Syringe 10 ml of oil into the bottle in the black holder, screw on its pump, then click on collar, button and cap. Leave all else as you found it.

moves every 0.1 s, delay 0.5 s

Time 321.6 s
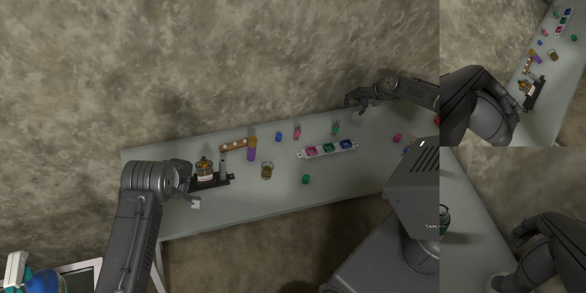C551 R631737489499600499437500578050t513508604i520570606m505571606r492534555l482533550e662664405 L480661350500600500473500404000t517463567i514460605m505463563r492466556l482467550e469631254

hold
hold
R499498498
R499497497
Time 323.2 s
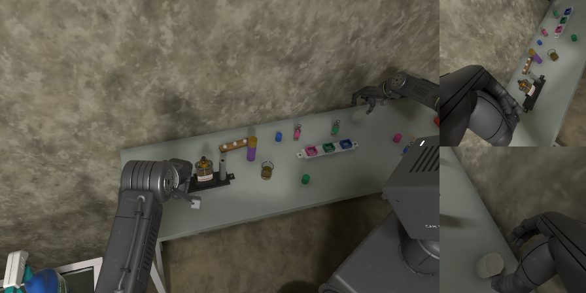C551 R637737491500600500437500578050t513508604i520570606m505571606r492534555l482533550e661666405 L480661350500600500473500404000t517463567i514460605m505463563r492466556l482467550e469631254

hold
hold
hold
hold
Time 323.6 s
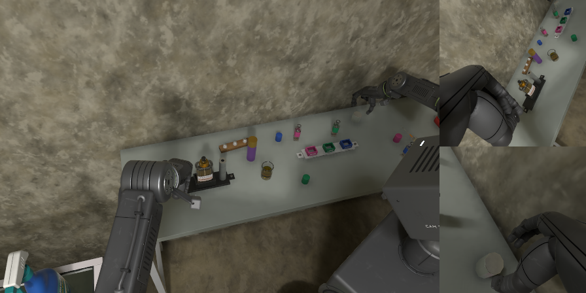C551 R637737491500600500437500578050t513508604i520570606m505571606r492534555l482533550e661666405 L480661350500600500473500404000t517463567i514460605m505463563r492466556l482467550e469631254

hold
hold
hold
hold
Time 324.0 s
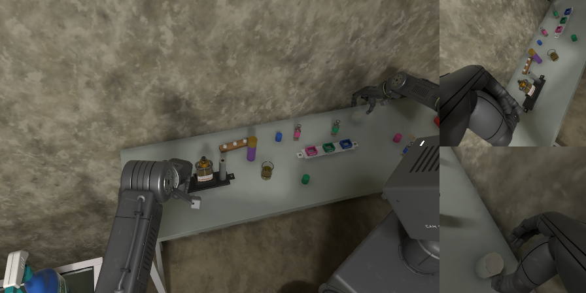C551 R637737491500600500437500578050t513508604i520570606m505571606r492534555l482533550e661666405 L480661350500600500473500404000t517463567i514460605m505463563r492466556l482467550e469631254

hold
hold
hold
hold
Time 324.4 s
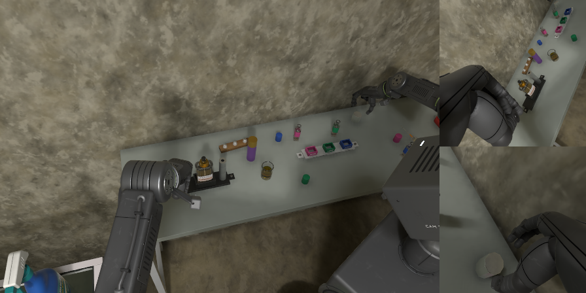C551 R637737491500600500437500578050t513508604i520570606m505571606r492534555l482533550e661666405 L480661350500600500473500404000t517463567i514460605m505463563r492466556l482467550e469631254

hold
hold
hold
hold
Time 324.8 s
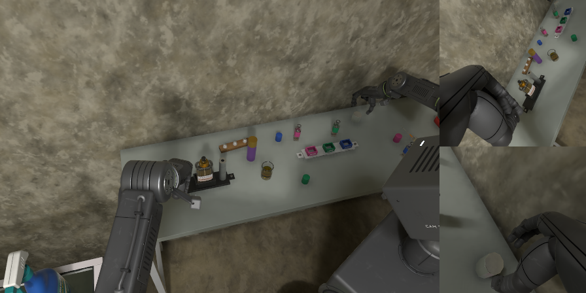C551 R637737491500600500437500578050t513508604i520570606m505571606r492534555l482533550e661666405 L480661350500600500473500404000t517463567i514460605m505463563r492466556l482467550e469631254

hold
hold
hold
hold
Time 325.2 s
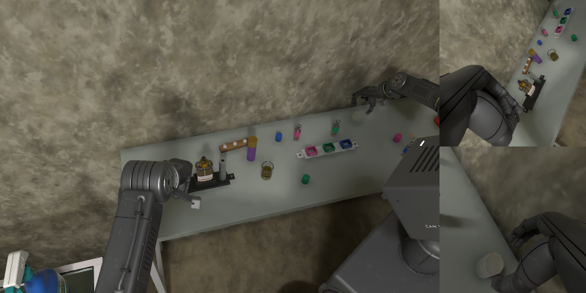C551 R637737491500600500437500578050t513508604i520570606m505571606r492534555l482533550e661666405 L480661350500600500473500404000t517463567i514460605m505463563r492466556l482467550e469631254

hold
hold
hold
hold
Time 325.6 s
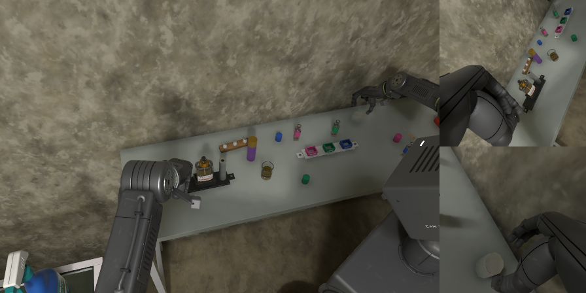C551 R637737491500600500437500578050t513508604i520570606m505571606r492534555l482533550e661666405 L480661350500600500473500404000t517463567i514460605m505463563r492466556l482467550e469631254

hold
hold
hold
hold
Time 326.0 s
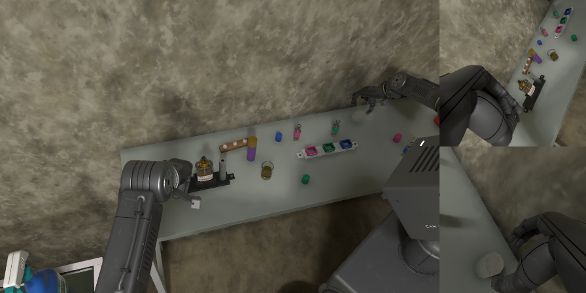C551 R637737491500600500437500578050t513508604i520570606m505571606r492534555l482533550e661666405 L480661350500600500473500404000t517463567i514460605m505463563r492466556l482467550e469631254

hold
hold
hold
hold
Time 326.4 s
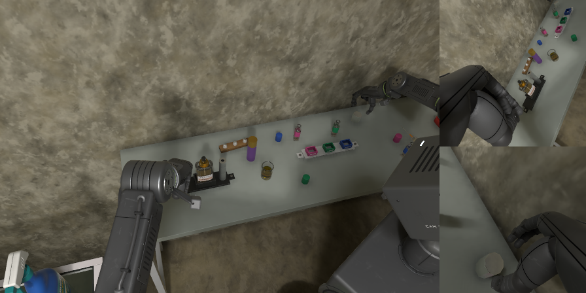C551 R637737491500600500437500578050t513508604i520570606m505571606r492534555l482533550e661666405 L480661350500600500473500404000t517463567i514460605m505463563r492466556l482467550e469631254

hold
hold
hold
hold
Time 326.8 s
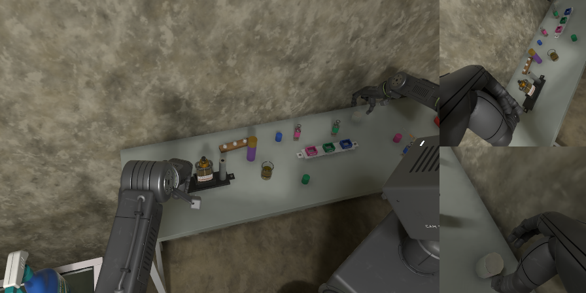C551 R637737491500600500437500578050t513508604i520570606m505571606r492534555l482533550e661666405 L480661350500600500473500404000t517463567i514460605m505463563r492466556l482467550e469631254

hold
hold
hold
hold
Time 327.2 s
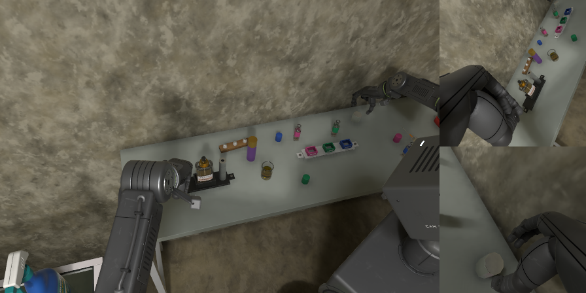C551 R637737491500600500437500578050t513508604i520570606m505571606r492534555l482533550e661666405 L480661350500600500473500404000t517463567i514460605m505463563r492466556l482467550e469631254

hold
hold
hold
hold
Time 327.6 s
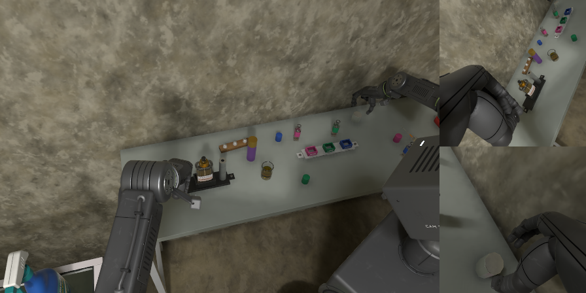C551 R637737491500600500437500578050t513508604i520570606m505571606r492534555l482533550e661666405 L480661350500600500473500404000t517463567i514460605m505463563r492466556l482467550e469631254

hold
hold
hold
R499509499
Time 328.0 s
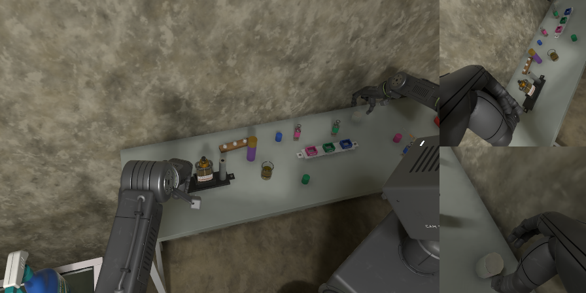C551 R637737491500600500437500578050t513508604i520570606m505571606r492534555l482533550e661666405 L480661350500600500473500404000t517463567i514460605m505463563r492466556l482467550e469631254

R498519499
R498524498
R499522499
R500517498
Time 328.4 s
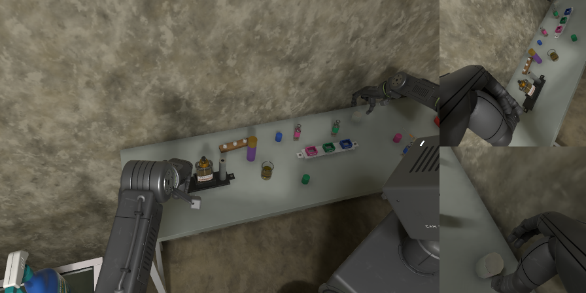C551 R637737491500600500437500578050t513508604i520570606m505571606r492534555l482533550e661666405 L480661350500600500473500404000t517463567i514460605m505463563r492466556l482467550e469631254

R501513498
hold
hold
R500499499
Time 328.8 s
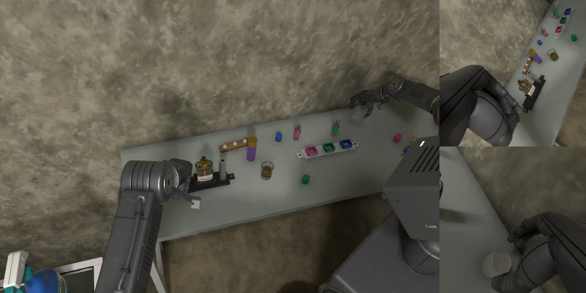C551 R637743491500600500437500577050t513508604i520570606m505571606r492534555l482533550e659668406 L480661350500600500473500404000t517463567i514460605m505463563r492466556l482467550e469631254

R500499499
hold
hold
hold
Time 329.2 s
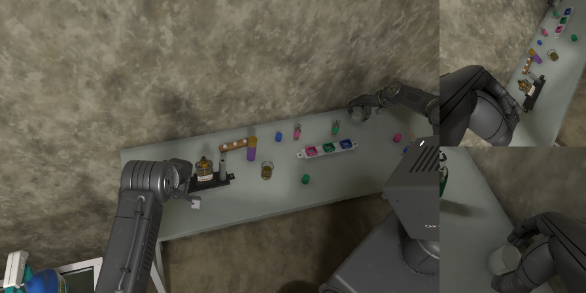C551 R637748490499600500437500578050t513508604i520570606m505571606r492534555l482533550e656671407 L480661350500600500473500404000t517463567i514460605m505463563r492466556l482467550e469631254

hold
hold
hold
Rt500506500i500495500m500495499
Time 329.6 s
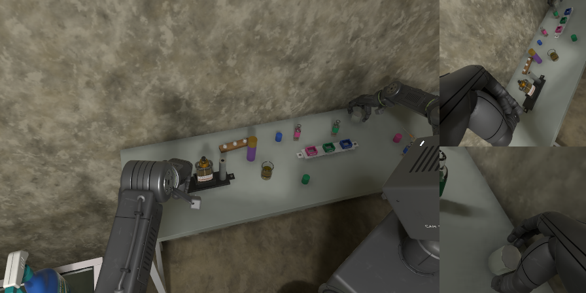C551 R637748491500600500437500578050t513508604i520570606m505571606r492534555l482533550e656672407 L480661350500600500473500404000t517463567i514460605m505463563r492466556l482467550e469631254

hold
Rm500495500
Rt500504500i500495500m500495500
Rt500504500i500495500m500495500
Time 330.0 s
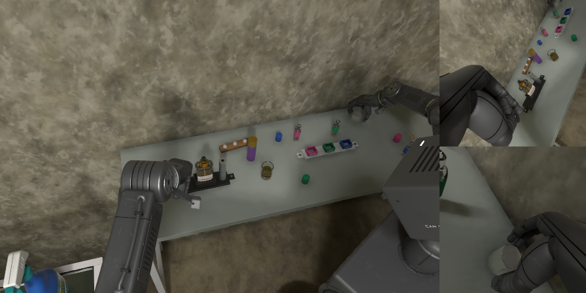C551 R637748491500600500437500578050t513508604i520570606m505571606r492534555l482533550e656672407 L480661350500600500473500404000t517463567i514460605m505463563r492466556l482467550e469631254

Ri500494500m500495500
Rt500504500i500494500m500495500
Rt500504500i500494500m500495500
Rt500499500i500496500m500495500
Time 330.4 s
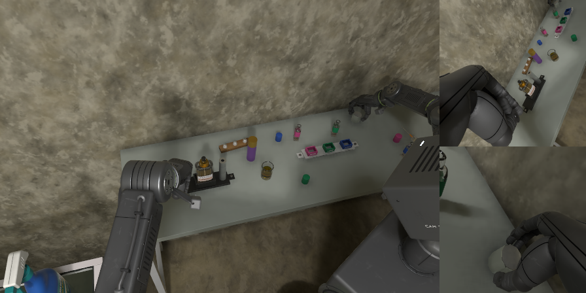C551 R637748491500600500437500578039t513514604i520566606m505566605r492534555l482533550e656672407 L480661350500600500473500404000t517463567i514460605m505463563r492466556l482467550e469631254

Rt500505499i500497499m500498499
Rt501514497i499495498m500496498r500500498l500500498
Rt502523494i499492497m500493497
Ri499491497m499492497r500500497
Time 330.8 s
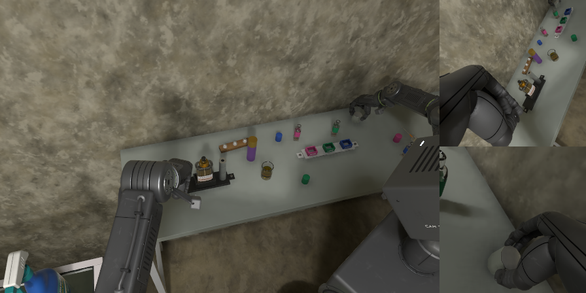C551 R637748491500600500437500578030t513517605i520559606m505560605r492534555l482533550e656672407 L480661350500600500473500404000t517463567i514460605m505463563r492466556l482467550e469631254

Rt501521494i499489497m499490496l501500498
Rr500500498
Rm500490497r500500498l501500498
Rr500500498l500500498
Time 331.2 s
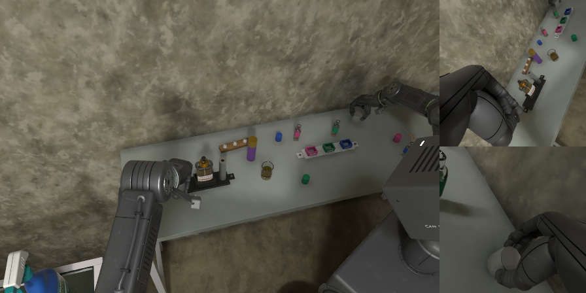C551 R637748491500600500437500578028t513518604i520558605m505559605r492534555l482533549e656672407 L480661350500600500473500404000t517463567i514460605m505463563r492466556l482467550e469631254

hold
Rt502520494r500500498l500500498
hold
hold
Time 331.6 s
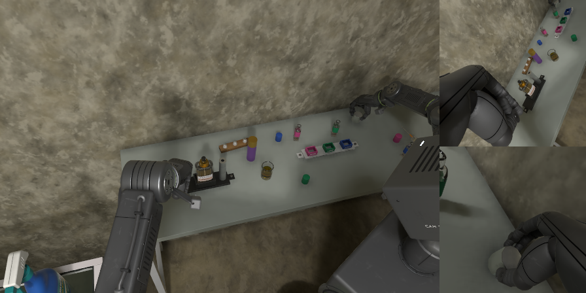C551 R637748491500600500437500578026t513519604i521557605m505558605r492533552l483533547e656672407 L480661350500600500473500404000t517463567i514460605m505463563r492466556l482467550e469631254

Rr500501498l500501499
hold
hold
hold
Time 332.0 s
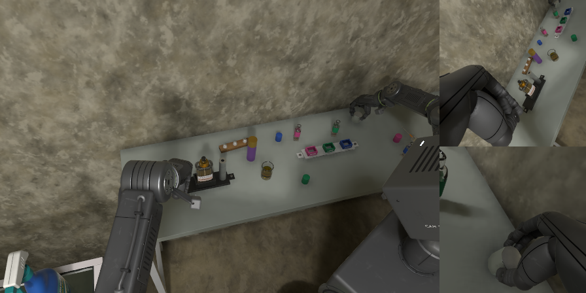C551 R637748491500600500437500578026t513519604i521557605m505559605r492533550l482533545e656672407 L480661350500600500473500404000t517463567i514460605m505463563r492466556l482467550e469631254

hold
Rt503520494r499501499l500501499
hold
hold
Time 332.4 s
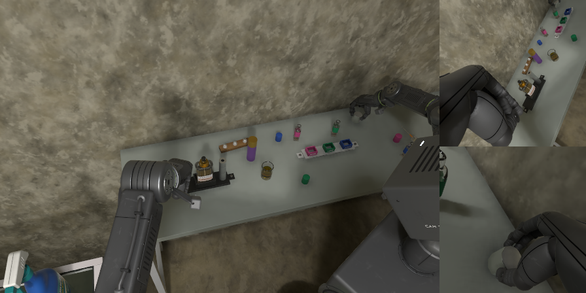C551 R637748491500600500437500578026t513519604i521557605m505559605r492534548l482534544e656672407 L480661350500600500473500404000t517463567i514460605m505463563r492466556l482467550e469631254

hold
hold
hold
hold
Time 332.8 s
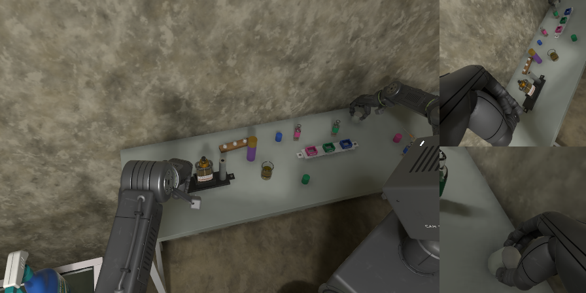C551 R637748491500600500437500578026t513519604i521557605m505559605r492535547l482534543e656672407 L480661350500600500473500404000t517463567i514460605m505463563r492466556l482467550e469631254

hold
hold
R499487498
R496476497
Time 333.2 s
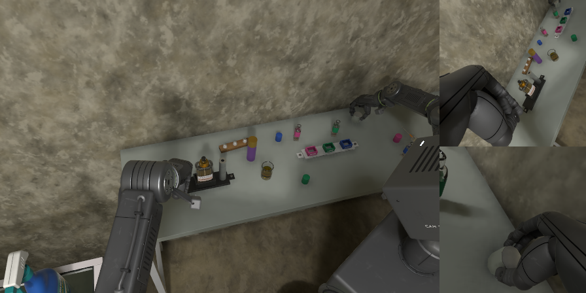C551 R637748491500600500437500578026t514519604i521557605m505558605r491535547l482535543e656672407 L480661350500600500473500404000t517463567i514460605m505463563r492466556l482467550e469631254

R484467493
R469468488500499500500
R453471483500498500500
R444474480500497500500
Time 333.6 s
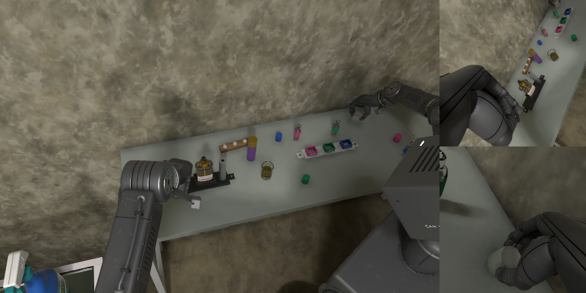C551 R637748490500600500437500578026t514519604i521557605m505558605r491535547l482535543e656672407 L480661350500600500473500404000t517463567i514460605m505463563r492466556l482467550e469631254

R439477478500497500500
R437479478500497500500
R437481477
R437482476500498500500e488494509
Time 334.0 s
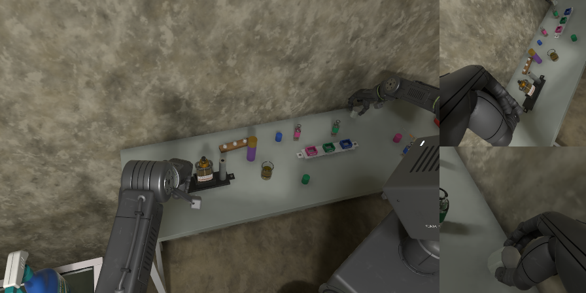C551 R630738488500600500437500577026t514519604i521557605m505558605r491535547l482535543e661666405 L480661350500600500473500404000t517463567i514460605m505463563r492466556l482467550e469631254

R436483476500497500500
R436484475500497500500t501520494i498489497r500501500
R436485475500497501500
R437486474500498501500
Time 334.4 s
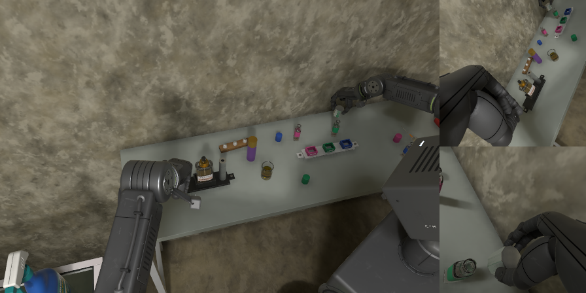C551 R610730482500600500434500575026t514519604i521557605m505558605r491535547l482535543e663662405 L480662350500600500473500404000t517463567i514460605m505463563r492466556l482467550e469631254

R438486474500497501500
R438486473e467496515
R438486472500497500500
R438487471500497500500
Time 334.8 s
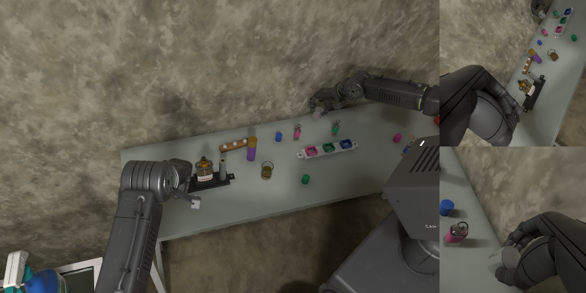C551 R588725474501600500432500573026t514519604i521557605m505558605r491535547l482535543e658661408 L480661350500600500473500404000t517463567i514460605m505463563r492466556l482467550e469631254

R438487470500497500500
R438488470500497500500
R439489469500497501500e453496509
R439489468500497501500
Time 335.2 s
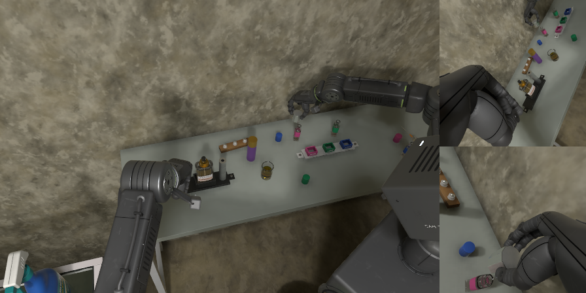C551 R566720465500600500430500571026t513519604i520557605m505558605r491536547l482535543e648661413 L480662350500600500473500404000t517463567i514460605m505463563r492466556l482467550e469631254

R440489467
R441490465500497500500
R442491464e447498498
R443491463500497500500e446496495
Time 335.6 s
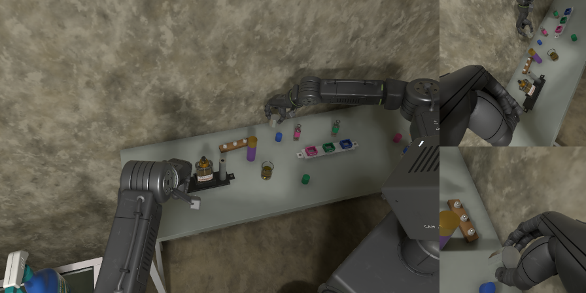C551 R544716456501600500427500569026t513519604i520557605m505558605r491536547l482535543e635659417 L480662349500600500473500404000t517463567i514460605m505463563r492466556l482467550e469631254

R444491461e446496492
R445491459500497501500e446497488
R447492457501497501500e446497485
R449492456501497501500
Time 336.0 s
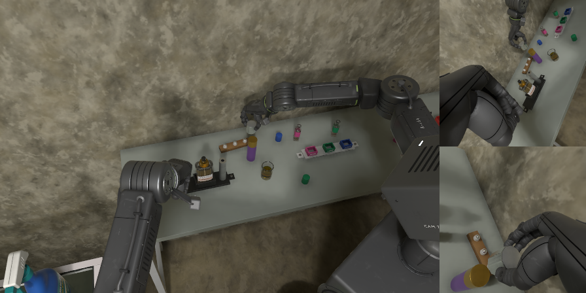C551 R523713445501600500425500566026t513519604i520557605m505558605r491536547l482535543e618658419 L480662349500600500473500404000t517463567i514460605m505463563r492466556l482467550e469631254

R455494456500497501500
R463495460
R477497473
R490498487
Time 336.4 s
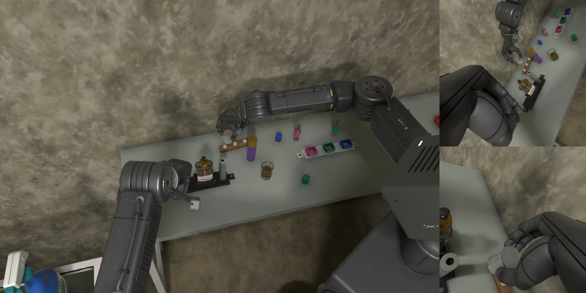C551 R504710432501600500423501564026t513519604i520557605m505558605r491536547l482535543e599657417 L480662349500600500473500404000t517463567i514460605m505463563r492466556l482467550e469631254

hold
hold
R502499500t500520494m500489496
hold
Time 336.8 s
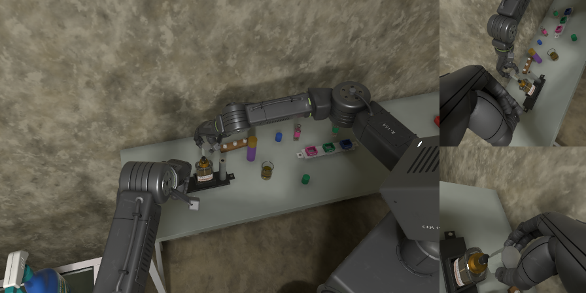C551 R488709417500600500421500562026t513519604i520557605m505558605r491536547l482535543e584656411 L479662349500600500473500404000t517463567i514460605m505463563r492466556l482467550e469631254

hold
R502499500
hold
hold
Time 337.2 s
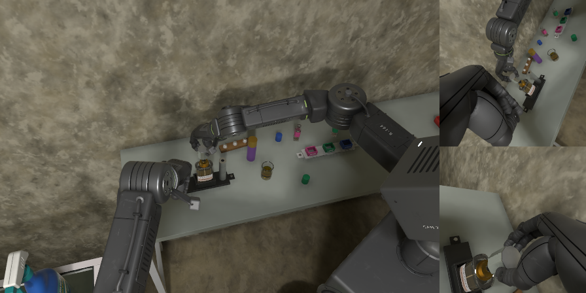C551 R486708416500600500421500562026t513519604i520557605m505558605r491536547l482535543e581657409 L480662349500600500473500404000t517463567i514460605m505463563r492466556l482467550e469631254

hold
R502499500501500499500
hold
hold
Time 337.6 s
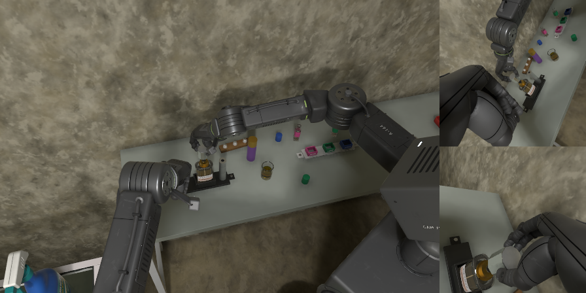C551 R486708416500600500421500562026t512519604i520557605m505559605r491536547l482535543e581657409 L479662349500600500473500404000t517463567i514460605m505463563r492466556l482467550e469631254

Rt503521495
hold
hold
hold
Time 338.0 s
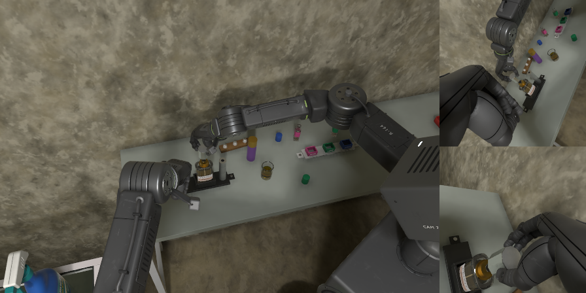C551 R486708416500600500421500562026t512519604i520557605m505559605r491536547l482535543e581657409 L480662349500600500473500404000t517463567i514460605m505463563r492466556l482467550e469631254

hold
hold
hold
hold
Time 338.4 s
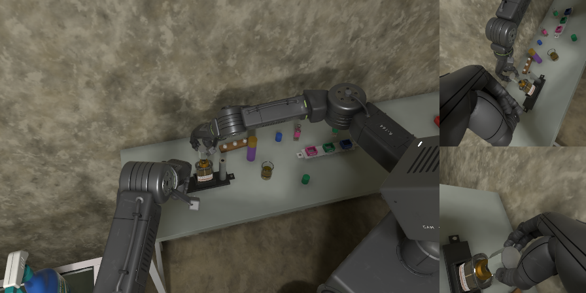C551 R486708416501600501421500562026t513519604i520557605m505558605r491536547l482535543e580656409 L480662349500600500473500404000t517463567i514460605m505463563r492466556l482467550e469631254

hold
hold
hold
hold
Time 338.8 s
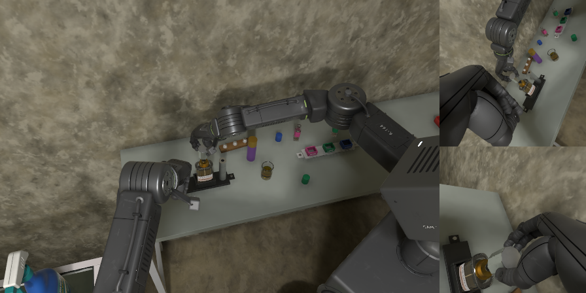C551 R486708416501600501421500562026t513519605i520557605m505558605r491536547l482535543e580656409 L480662349500600500473500404000t517463567i514460605m505463563r492466556l482467550e469631254

hold
hold
hold
hold
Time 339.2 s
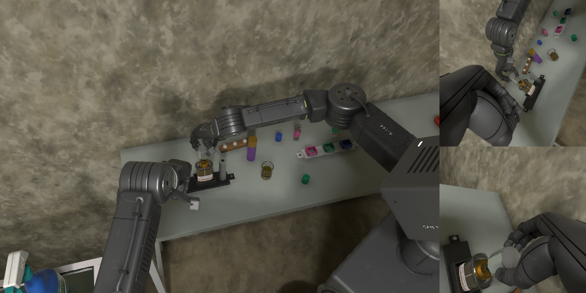C551 R486708416501600501421500562026t513519605i520557605m505558605r491536547l482535543e580656409 L480662349500600500473500404000t517463567i514460605m505463563r492466556l482467550e469631254

hold
hold
hold
hold
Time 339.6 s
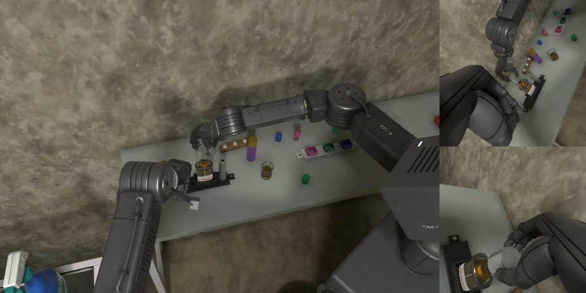C551 R486708416501600501421500562026t513519605i520557605m505558605r491536547l482535543e580656409 L480662349500600500473500404000t517463567i514460605m505463563r492466556l482467550e469631254

hold
hold
hold
hold
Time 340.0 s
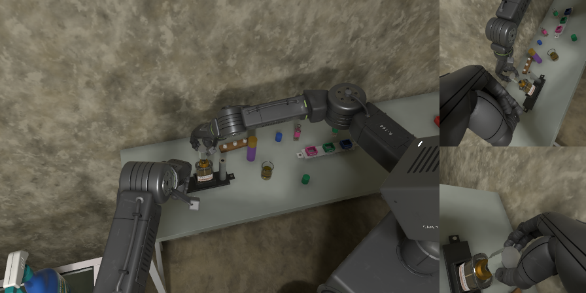C551 R486708416501600501421500562026t513519605i520557605m505558605r491536547l482535543e580656409 L480662349500600500473500404000t517463567i514460605m505463563r492466556l482467550e469631254

hold
hold
hold
hold
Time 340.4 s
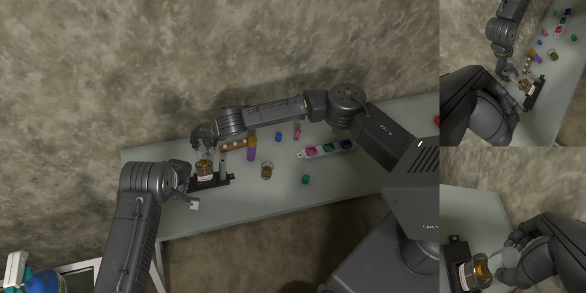C551 R486708416501600501421500562026t513519605i520557605m505558605r491536547l482535543e580656409 L480662349500600500473500404000t517463567i514460605m505463563r492466556l482467550e469631254

hold
hold
hold
hold
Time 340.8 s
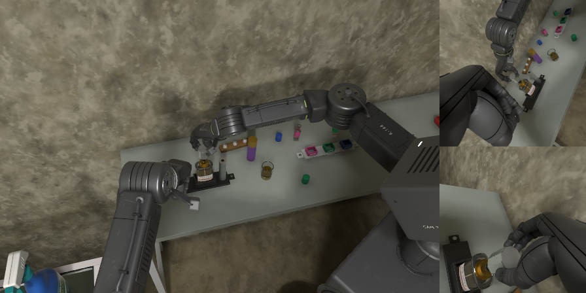C551 R486708416501600501421500562026t513519605i520557605m505558605r491536547l482535543e580656409 L480662349500600500473500404000t517463567i514460605m505463563r492466556l482467550e469631254

Rt503522493i498490498m500490496
hold
hold
hold
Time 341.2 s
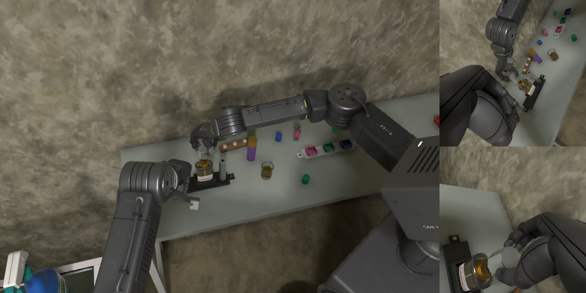C551 R486708416501600501421500562026t513519605i520557605m505558605r491536547l482535543e580656409 L480662349500600500473500404000t517463567i514460605m505463563r492466556l482467550e469631254

hold
Rt501520494i498488497
hold
hold
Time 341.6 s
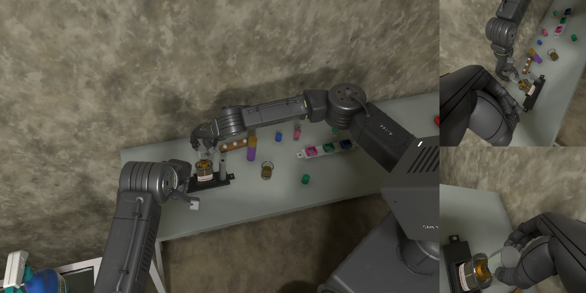C551 R486708416501600501421500562026t514519604i520558606m506559605r491536547l482535543e580656409 L480662349500600500473500404000t517463567i514460605m505463563r492466556l482467550e469631254

hold
hold
hold
hold
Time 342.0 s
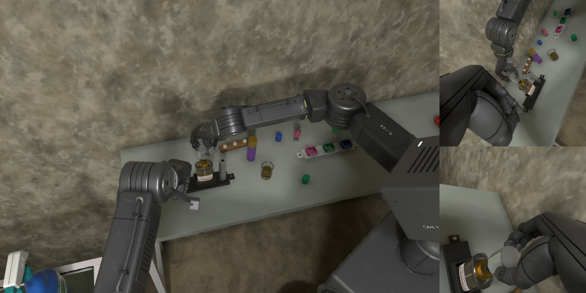C551 R486708416501600501421500562026t514519604i520558606m506558605r491536547l482535543e580656409 L480662349500600500473500404000t517463567i514460605m505463563r492466556l482467550e469631254

hold
hold
hold
hold
